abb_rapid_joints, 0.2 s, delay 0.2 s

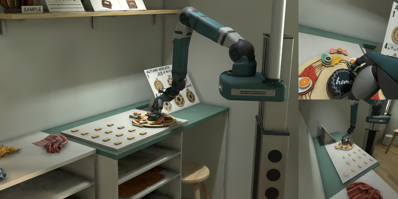R joints 36 58 119 -38 33, 488 -269 59, 31 18 -93, 48 -88 -1, 44, tips 14 7 124, 16 87 125, 6 43 68. Torso joints 767. Base. Camera 251 1897 676, 12 -96 -24, -99 -12 0
MoveAbsJ [35.7,57.7,118.9,-38.1,32.8], vmax, fine, tool0;
g_MoveTo 43.6;
Set_thumb [14.4,6.8,124.0];
Set_index [16.1,87.2,125.0];
Set_middle [6.3,43.4,68.2];
Set_torso [767.2];
Set_base [0.0,0.0,0.0];

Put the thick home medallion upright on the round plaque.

MoveAbsJ [35.6,58.8,118.6,-39.4,33.6], vmax, fine, tool0;
g_MoveTo 28.8;
Set_thumb [15.4,11.7,125.0];
Set_index [15.1,83.2,126.0];
Set_middle [6.3,43.4,68.1];
